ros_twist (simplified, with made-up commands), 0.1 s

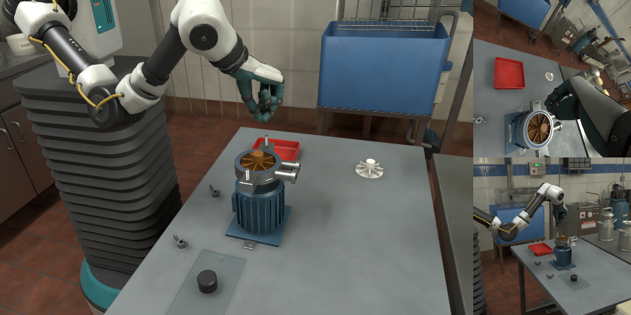R 588 -266 245, 5 -1 -100, 64 76 3, 0, tips 15 46 123, 24 51 125, 6 52 124, -10 40 64, -21 39 58. Base. Camera 745 -889 552, -27 80 -53, 96 29 -6

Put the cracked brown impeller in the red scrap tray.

twist: {linear: {x: 0.010, y: -0.131, z: -0.032}, angular: {x: 0.01, y: 0.05, z: -0.13}}
gripper: {position: 0.029}
thumb: {thumb_x: -0.004, thumb_y: -0.104, thumb_z: 0.007}
index: {index_x: 0.007, index_y: 0.062, index_z: 0.006}
middle: {middle_x: -0.004, middle_y: 0.066, middle_z: 0.007}
ring: {ring_x: 0.000, ring_y: 0.000, ring_z: 0.000}
little: {little_x: 0.000, little_y: 0.000, little_z: 0.000}
cmd_vel: {linear: {x: 0.000, y: 0.000}, angular: {z: 0.00}}
